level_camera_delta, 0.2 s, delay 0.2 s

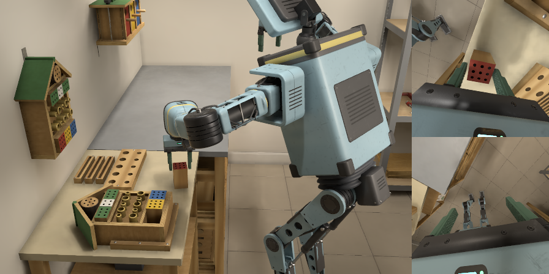R 274 490 1859, 0 100 0, 72 0 69, 110. L -105 801 1358, 0 100 -1, -99 0 -14, 59. Base. Camera 1665, -1 45 89, 100 1 0

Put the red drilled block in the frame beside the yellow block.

R500500500 L500495500500500500482
